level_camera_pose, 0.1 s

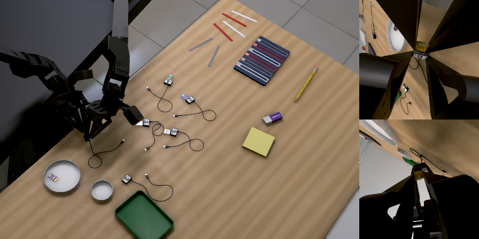R -185 1222 749, 58 38 -72, 36 68 64, 14. L -163 1236 728, -37 73 -57, 35 68 65, 24. Camera 1279, 6 84 54, 100 -7 0
R454806437558538428536568564014 L459809432463573443535568565024

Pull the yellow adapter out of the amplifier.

R454805437558538428536568564004 L459809432463574444535568565014
